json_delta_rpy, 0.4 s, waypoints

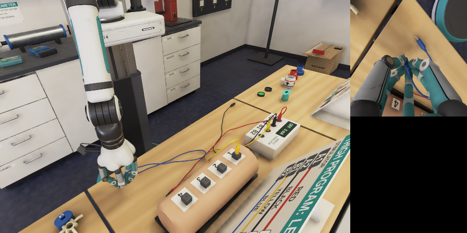R 559 -187 61, 0 -2 -100, 2 100 -2, 15, tips 0 -22 150, 12 -3 147, 7 10 148, -7 10 148, -12 -3 147. Base. Camera 1012 -244 581, -71 40 -58, 52 85 -6

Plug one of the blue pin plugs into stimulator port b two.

{"arm": {"position": {"x": -0.1, "y": 0.1, "z": 0.1}, "grip": 0.00, "thumb": {"thumb_x": 0.0, "thumb_y": 11.1, "thumb_z": -5.5}, "index": {"index_x": -8.8, "index_y": 0.9, "index_z": -4.9}, "middle": {"middle_x": -3.8, "middle_y": -5.3, "middle_z": -2.2}, "ring": {"ring_x": 2.6, "ring_y": -4.2, "ring_z": -2.0}, "little": {"little_x": 8.8, "little_y": 2.5, "little_z": -4.8}}, "base": {"forward": -0.1, "left": -0.2, "turn_left": 0.0}}
